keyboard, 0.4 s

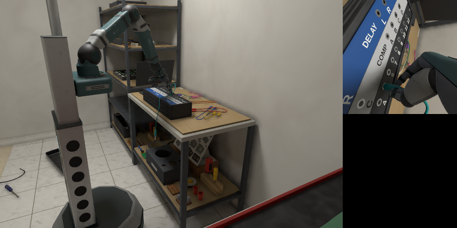R 0 416 1601, 55 82 -12, 5 11 99, 0, tips 17 36 123, 16 57 124, 7 45 63. Base. Camera 1339, 0 35 94, 100 0 0

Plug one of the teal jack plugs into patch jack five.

> d1 f6 s1
